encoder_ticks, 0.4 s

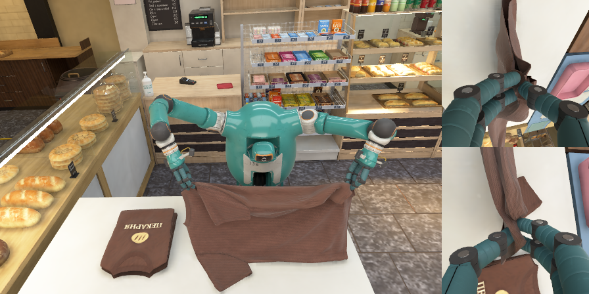R joints -42 137 55 78 145 -70 13, 500 -311 1184, 27 41 -87, 96 -7 26, 0, tips 0 -7 146, 12 9 148, -12 7 147. L joints 77 76 -34 88 -74 93 36, 508 295 1179, 26 -41 -87, 96 7 26, 0, tips 0 11 145, 12 -3 146, -12 -3 148. Torso joints 487. Base. Camera 1369 -116 1910, -84 -6 -54, -4 100 -5
1567,3601,2670,2939,3696,1257,2192,0,0,-7,146,12,9,148,-12,7,147,2919,2912,1664,3049,1205,3111,2454,0,0,11,145,12,-3,146,-12,-3,148,487,0,0,2048

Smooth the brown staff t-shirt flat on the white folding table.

1566,3600,2670,2933,3697,1252,2186,1,0,23,127,12,-16,135,-12,-16,135,2915,2916,1666,3042,1208,3113,2445,0,0,-3,139,12,6,142,-12,11,141,487,0,0,2048
